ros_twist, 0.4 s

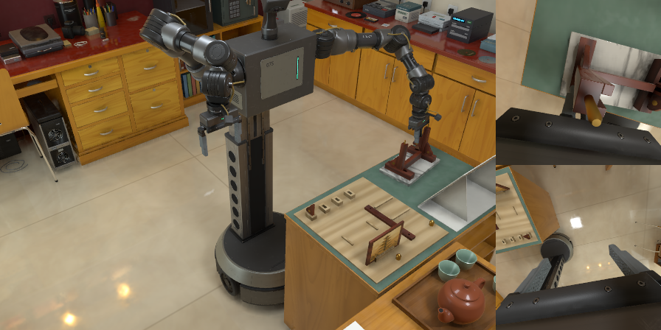R 421 -472 543, 0 0 -100, 0 -100 0, 110. L 387 635 97, 14 2 -99, 13 -99 0, 9. Base. Camera 1448 -1067 1332, -67 45 -59, 58 82 -3

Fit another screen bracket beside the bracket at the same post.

right_twist: {linear: {x: 0.000, y: 0.000, z: 0.000}, angular: {x: 0.00, y: 0.00, z: 0.00}}
right_gripper: {position: 0.110}
left_twist: {linear: {x: 0.001, y: 0.001, z: -0.026}, angular: {x: 0.00, y: 0.00, z: 0.00}}
left_gripper: {position: 0.000}
cmd_vel: {linear: {x: 0.000, y: 0.000}, angular: {z: 0.000}}
